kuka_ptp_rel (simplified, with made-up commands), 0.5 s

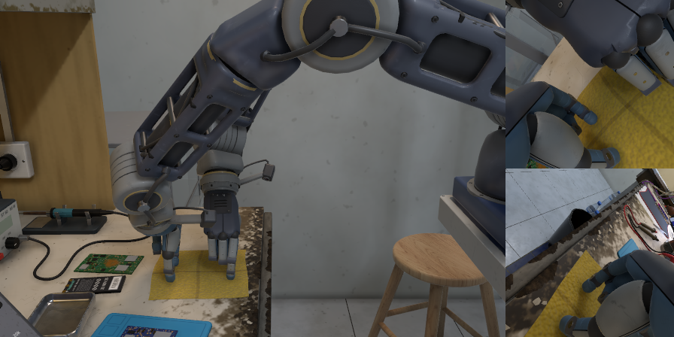R joints -4 52 -13 99 60 56 -145, 672 -72 764, 0 0 -100, -8 100 0, 20, tips 13 17 104, 13 62 105, 5 37 62, -8 34 56. L joints 3 62 22 77 28 39 -101, 765 -67 764, 0 0 -100, -7 100 0, 20, tips 12 -16 104, 13 -62 105, 5 -37 62, -9 -34 56. Torso joints 472. Camera 596 603 1141, 5 -95 -30, -100 -4 -3

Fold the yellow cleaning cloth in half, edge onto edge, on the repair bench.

R: PTP_REL {A1 0.23, A2 0.45, A3 0.36, A4 -0.02, A5 0.42, A6 -0.66, A7 -0.73}
R: GRIP(20.1)
L: PTP_REL {A1 0.12, A2 0.79, A3 0.05, A4 -0.38, A5 -0.11, A6 -0.20, A7 -0.33}
L: GRIP(20.1)
